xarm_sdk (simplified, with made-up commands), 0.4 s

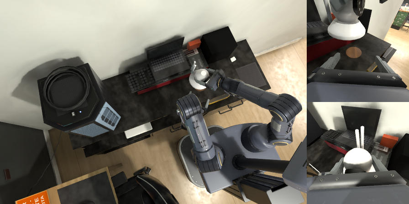R 514 27 207, 69 46 -56, 55 -83 0, 80. L 416 63 91, 64 -66 -39, -72 -70 0, 110. Camera 198 443 1440, 21 -7 -97, -35 -94 -1
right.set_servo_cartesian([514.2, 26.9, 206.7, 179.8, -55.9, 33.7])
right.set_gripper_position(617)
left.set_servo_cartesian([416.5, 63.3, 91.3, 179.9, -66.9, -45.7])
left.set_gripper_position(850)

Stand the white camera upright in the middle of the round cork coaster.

right.set_servo_cartesian([508.9, 16.6, 195.2, 179.8, -56.1, 33.7])
right.set_gripper_position(542)
left.set_servo_cartesian([416.4, 63.1, 91.4, 179.9, -66.9, -45.7])
